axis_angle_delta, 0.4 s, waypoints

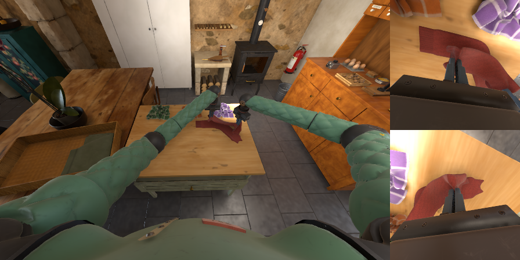R 809 -322 880, 0 0 -100, -81 -58 -1, 3. L 883 -129 888, 0 -1 -100, 1 -100 1, 4. Base. Head 0 50. Camera 144 -6 1608, 64 0 -77, 0 -100 0

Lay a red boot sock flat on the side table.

right position: 0.4 2.9 -3.5; gripper: 0.0
left position: 0.5 2.9 -3.6; gripper: 0.6
base: 0.0 0.0 0.0
